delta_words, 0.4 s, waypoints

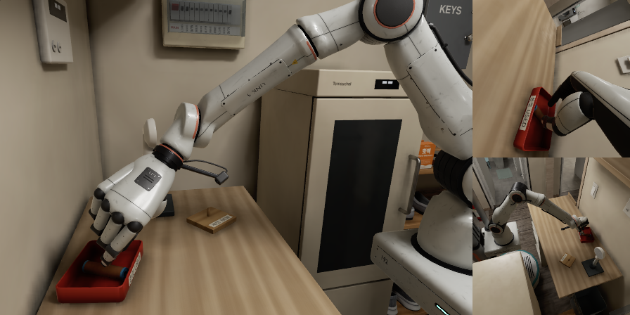R -226 351 532, -50 86 10, -20 0 -98, 16, tips 22 40 177, 22 92 179, 9 63 93, -14 59 83, -31 57 75. Base. Camera 419, 1 28 96, 100 -3 0

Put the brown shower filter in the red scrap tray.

R right 50 up 70 near 21 tipnear 6 cw 5 tipleft 2 open 28t499481500i499520500m500497509r500499506l501497507 B500500500
